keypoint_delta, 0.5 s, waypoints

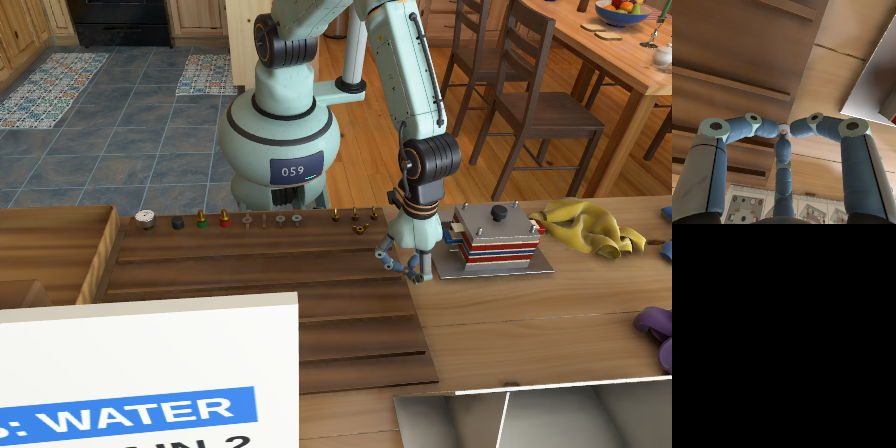R 166 626 631, 1 100 0, 99 -1 -13, 15, tips 0 -15 132, 14 8 132, -14 7 133. Base. Camera 681, 3 63 77, 100 -5 0

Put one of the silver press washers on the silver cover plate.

R598402609514500498485500502t500502499i496497498m505498497 B500500500
